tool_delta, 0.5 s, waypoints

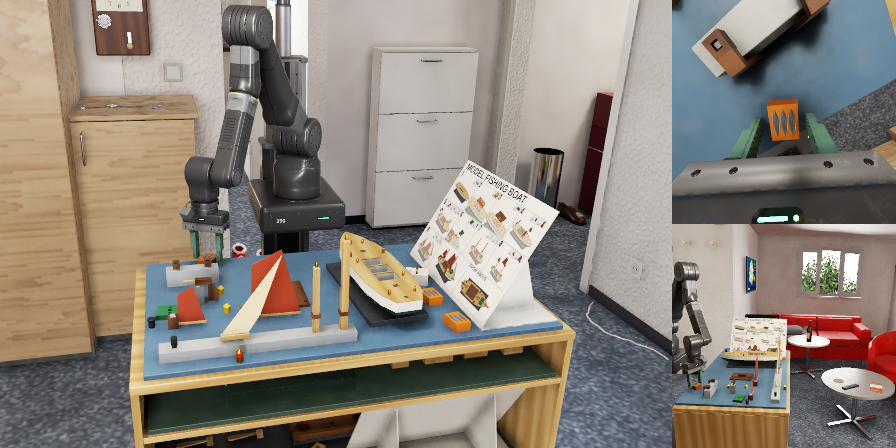R -317 671 1532, 0 100 0, -97 0 25, 54. Base. Camera 713, 1 35 94, 100 -3 0

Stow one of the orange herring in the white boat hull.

R500500500500500500463 B500500500
